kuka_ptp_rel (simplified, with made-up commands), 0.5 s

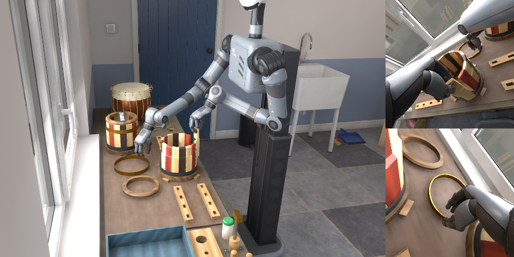R joints 22 21 -39 67 32 -44 -1, 582 -147 61, -11 -6 -99, 85 51 -13, 23, tips 17 27 124, 25 67 124, 6 66 124, -13 41 67. L joints -20 2 -64 112 -52 -86 67, 319 -31 233, 1 1 -100, -96 -27 -2, 5, tips 17 -37 122, 25 -60 124, 6 -59 124, -14 -43 56. Torso joints 836. Base. Camera 794 1618 980, -24 -89 -40, -97 25 3

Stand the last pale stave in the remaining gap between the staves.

R: PTP_REL {A1 0.16, A2 -0.03, A3 -0.02, A4 -0.31, A5 0.23, A6 0.10, A7 -0.15}
R: GRIP(22.8)
L: PTP_REL {A1 0.74, A2 -1.06, A3 0.50, A4 -1.17, A5 0.27, A6 0.00, A7 -0.05}
L: GRIP(0.0)
